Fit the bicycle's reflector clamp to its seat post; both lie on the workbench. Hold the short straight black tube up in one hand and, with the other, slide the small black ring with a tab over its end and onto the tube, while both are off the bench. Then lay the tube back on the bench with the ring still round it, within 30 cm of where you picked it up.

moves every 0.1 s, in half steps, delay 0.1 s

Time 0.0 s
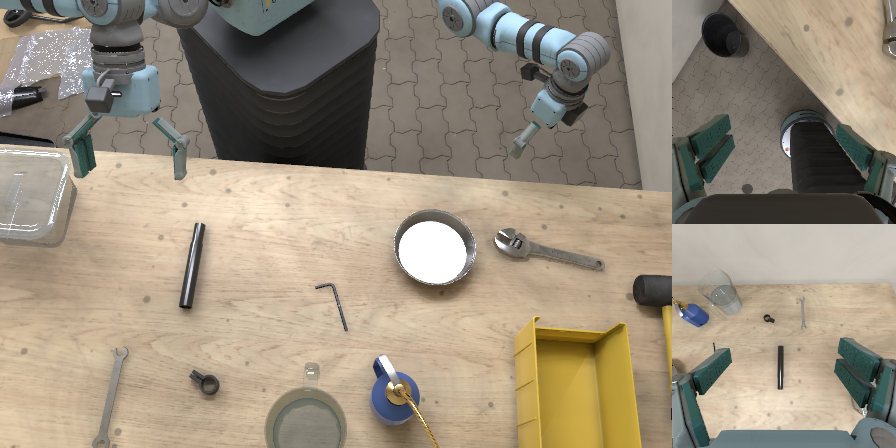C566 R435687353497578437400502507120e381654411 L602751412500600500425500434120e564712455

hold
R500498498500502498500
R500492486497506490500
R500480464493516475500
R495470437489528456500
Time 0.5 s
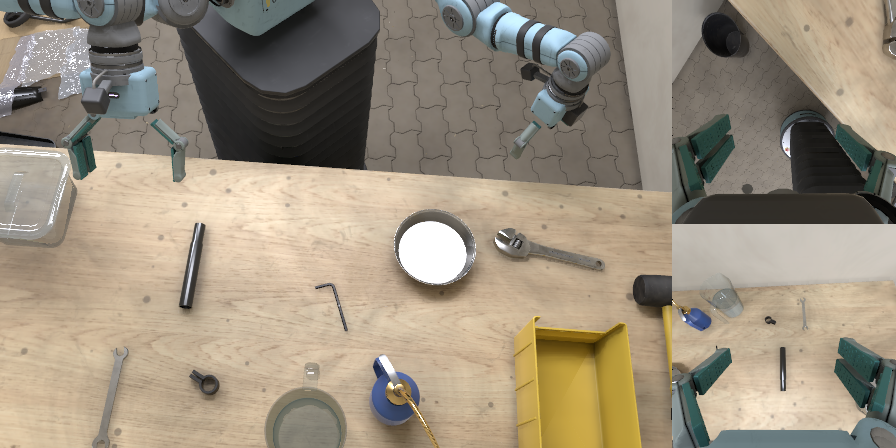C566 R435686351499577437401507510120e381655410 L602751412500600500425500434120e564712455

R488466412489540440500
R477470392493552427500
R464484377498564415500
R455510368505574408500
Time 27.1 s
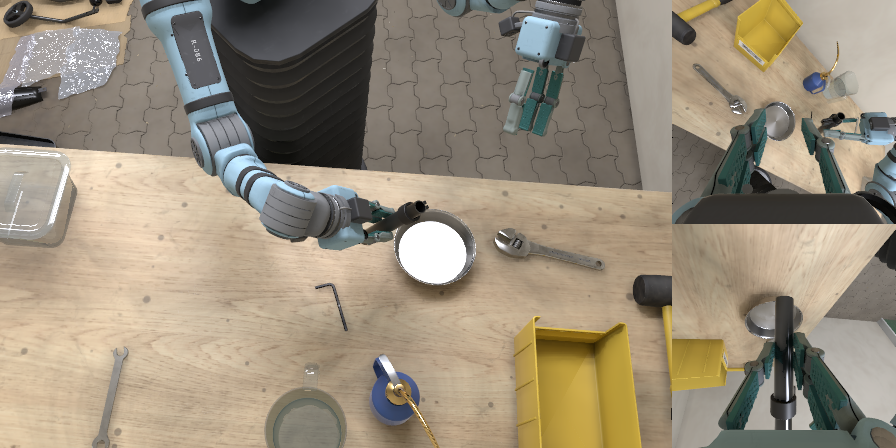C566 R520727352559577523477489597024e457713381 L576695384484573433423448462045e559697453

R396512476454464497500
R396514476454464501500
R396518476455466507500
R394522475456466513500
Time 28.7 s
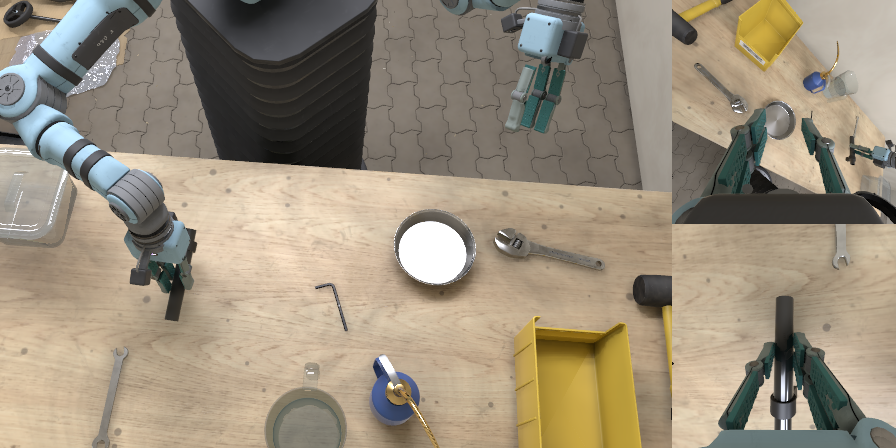C566 R435753338502598480401505514024e388693389 L576695384484573434423448462045e560697454

R473518507498492516500
hold
R500500502
hold
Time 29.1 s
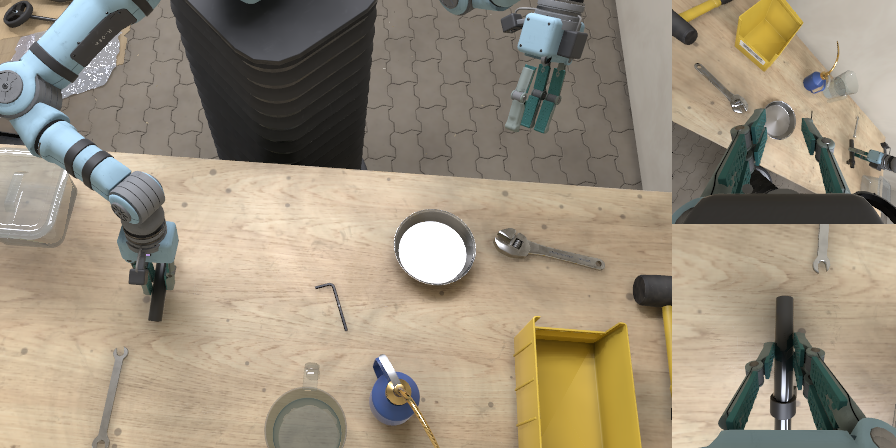C566 R428758340492597478400492505024e387694390 L576695384484573434423448462045e560697454

hold
R506498503488500501500
R511500505478498501500
R521504507480498502500
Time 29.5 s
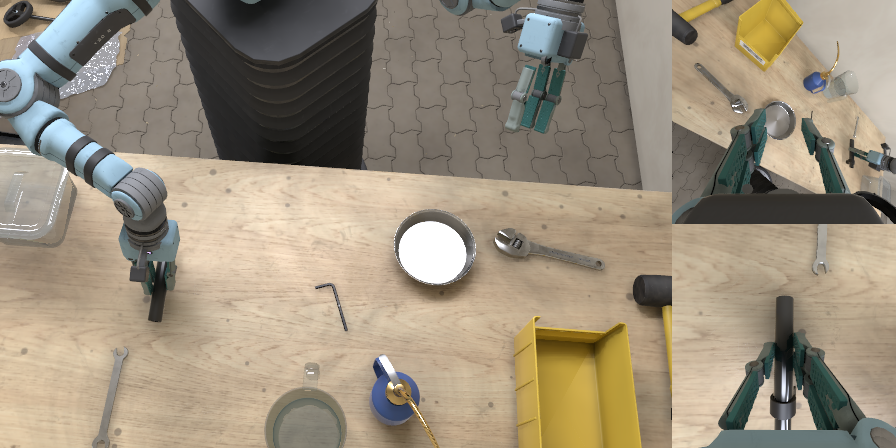C566 R428758340491596473400492505024e386692391 L576695384484573434423448462045e560697454

R530508504490498501500
R532510500
R532512500496500500500
R530510502496500500500
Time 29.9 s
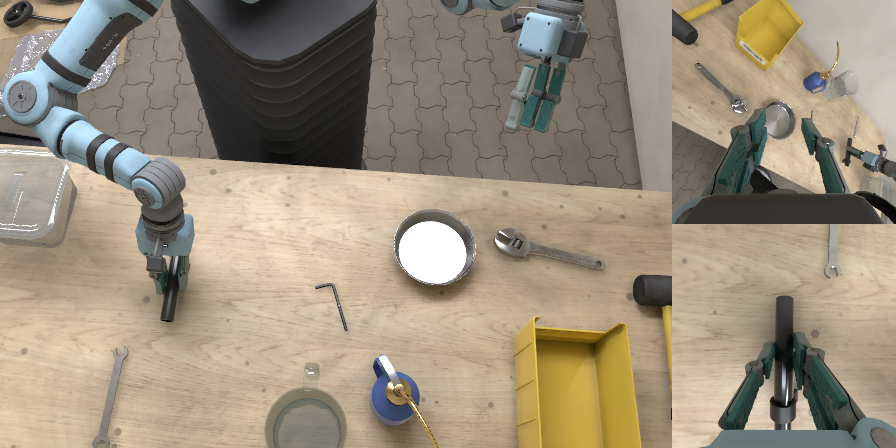C566 R434760340491594466400492505024e389703394 L576695384484573434423449462045e560697454

R529506508496500500500
R527508511496500500500
R527510511496500500500
R521510509496500500500
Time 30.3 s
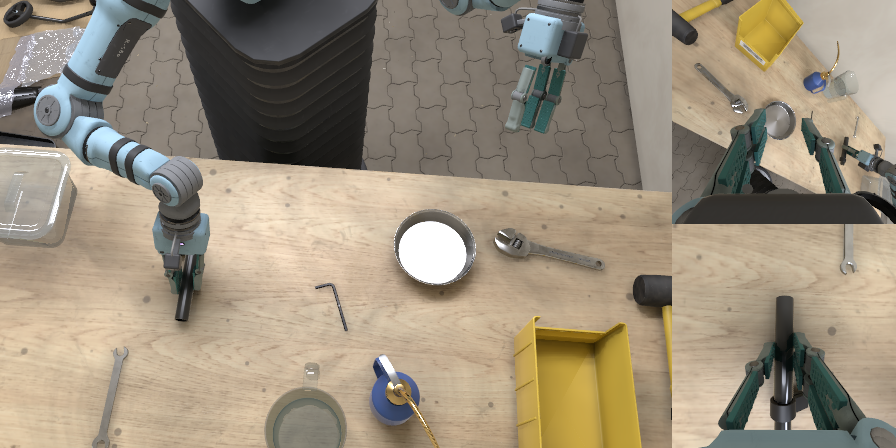C566 R439762342491593463400492505024e395714396 L576695384484573434423449462045e560697454

R513508508
R505504505498500500500
hold
hold
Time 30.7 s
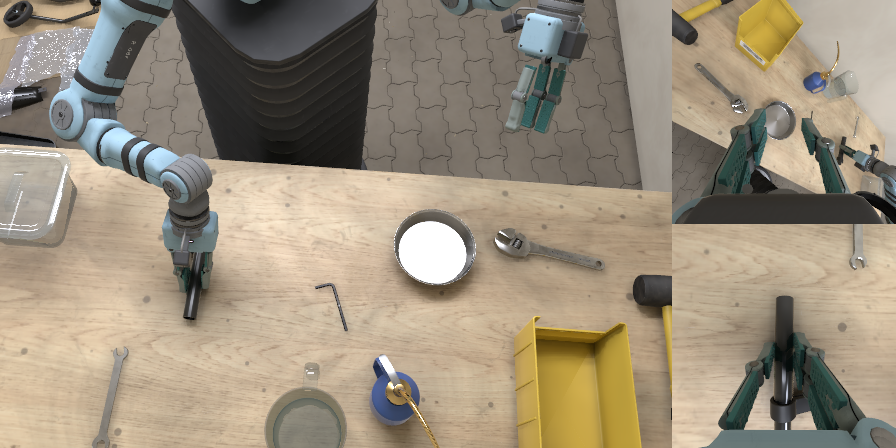C566 R442763343491592462400492505024e399719399 L576695384484573434423448462045e560697454

R500500502500500500526
hold
hold
hold
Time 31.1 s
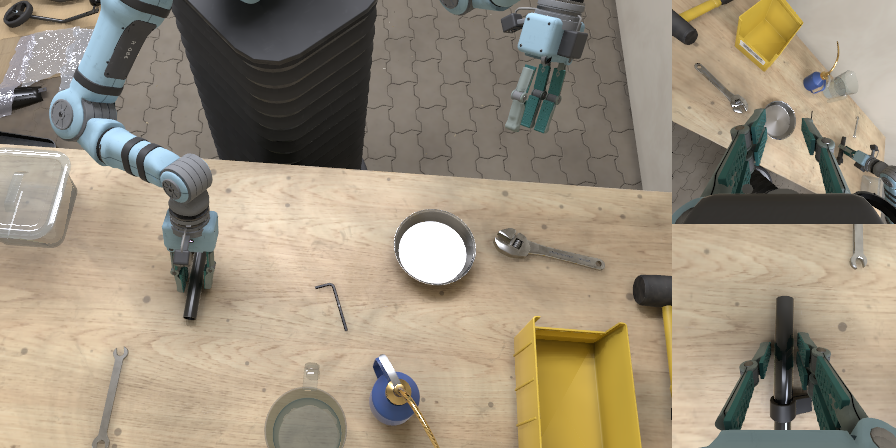C566 R442763343491592462400492505041e399719399 L576695384484573434423448462045e560697454

hold
hold
R500496500
R502478504
R501458508
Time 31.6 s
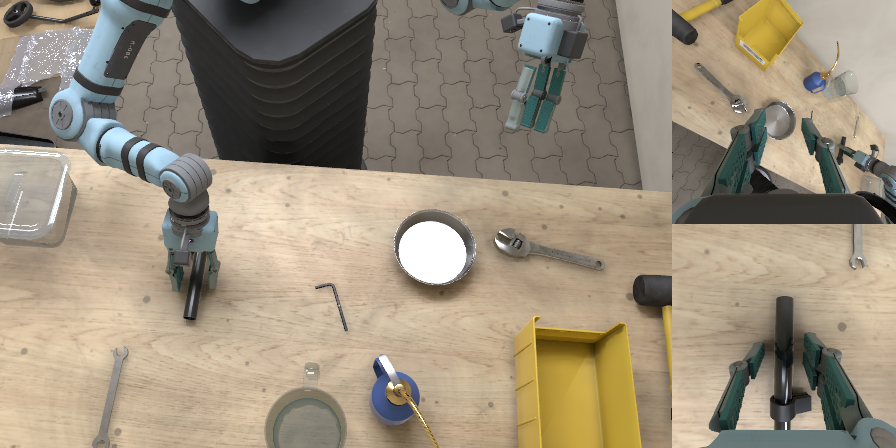C566 R442763343491592462400492505050e399719399 L576695384484573434423448462045e560697454

R503438512
R504424517
R504416517
R502418516
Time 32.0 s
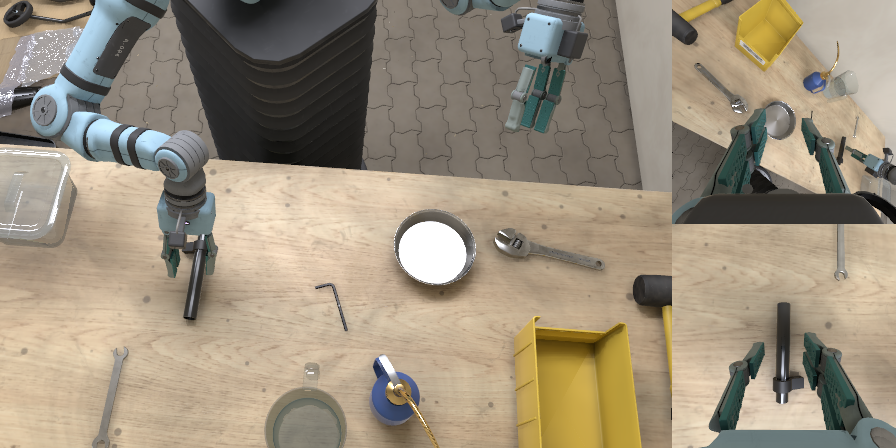C566 R443749346491592461400493505050e395711394 L576695384484573434423448462045e560697454

R503432512
R501452508
R502474504
R500490502
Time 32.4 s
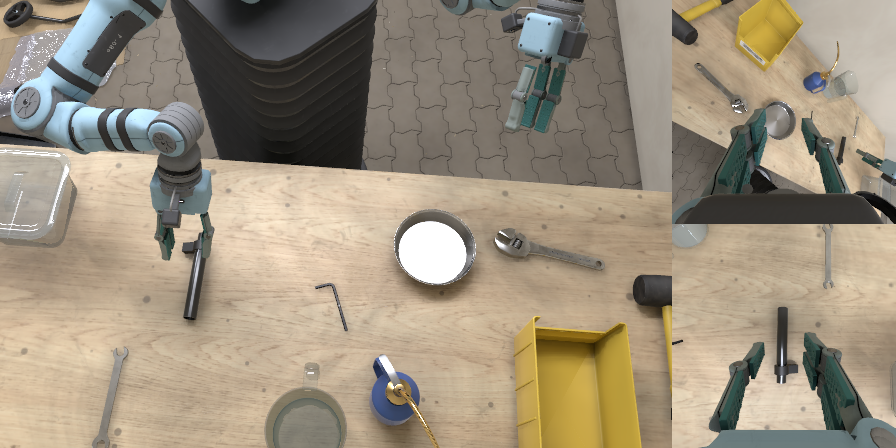C566 R443737348491592461400493505050e394701388 L576695384484573434423448462045e560697454

hold
hold
hold
hold
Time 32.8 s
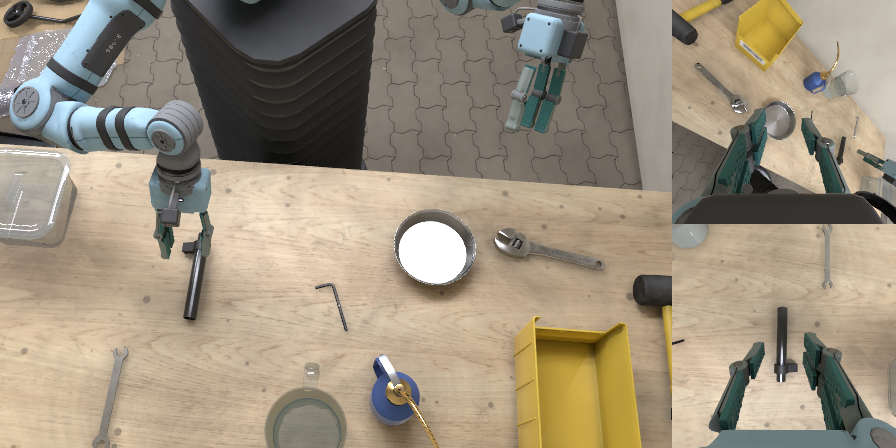C566 R443736348491592462400493505050e394700388 L576695384484573434423448462045e560697454

hold
hold
hold
hold
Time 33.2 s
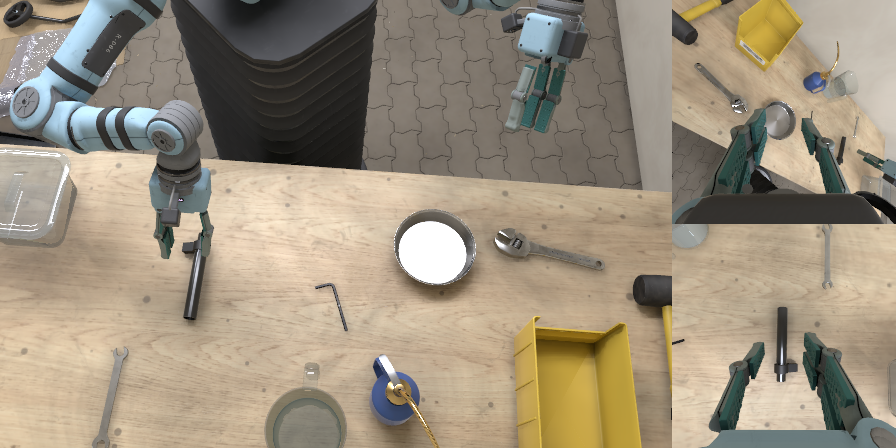C566 R443736348491592462400493505050e394700388 L576695384484573434423448462045e560697454

hold
hold
hold
hold
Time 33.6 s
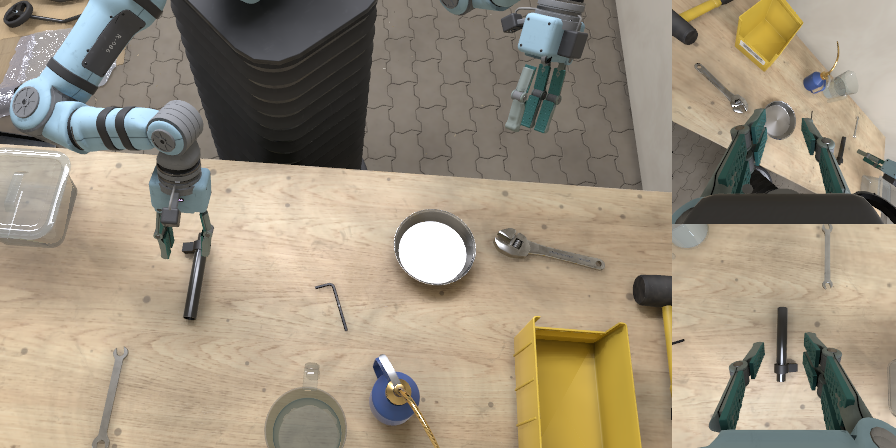C566 R443736348491592462400493505050e394700388 L576695384484573434423448462045e560697454

done
